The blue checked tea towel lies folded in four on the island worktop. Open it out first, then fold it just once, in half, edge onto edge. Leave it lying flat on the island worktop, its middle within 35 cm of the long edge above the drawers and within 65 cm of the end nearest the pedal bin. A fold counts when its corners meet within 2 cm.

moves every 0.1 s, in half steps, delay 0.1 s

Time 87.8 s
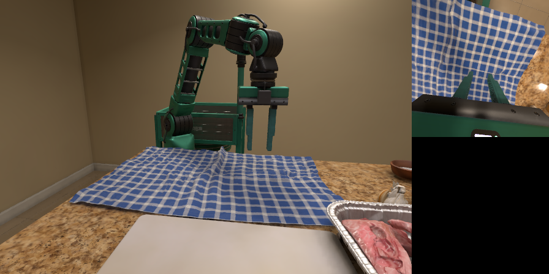C515 R544553420500600500600500492044e501460513

R591504558
R592508561500498500500
R592512561500498500500
R592514561e542520491
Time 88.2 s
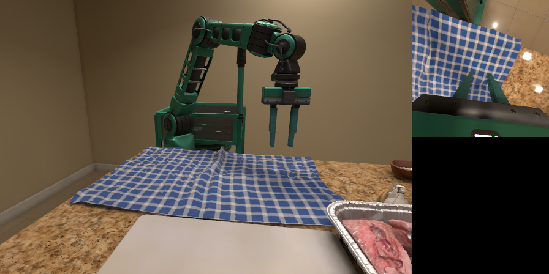C515 R563555432500600500600500493044e507460517

R594514561500498500500
R589512557500498500500
R583512555501498498500
R575510550501498498500
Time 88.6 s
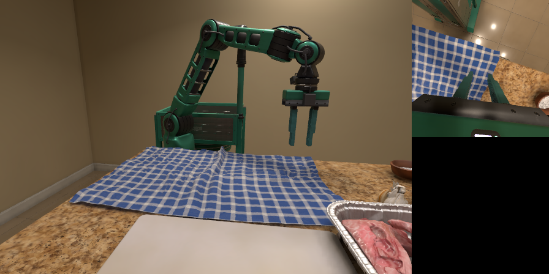C515 R583558445500600500600500494044e516463520

R554506537
R537504526
R516502513
hold
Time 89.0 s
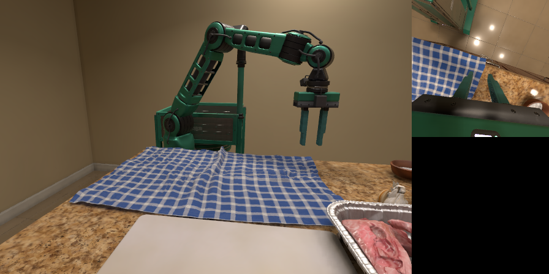C515 R591560450500600500600500495044e519464520

hold
hold
R491508507500506500500
R480520511500514500500
R470534516500522500500
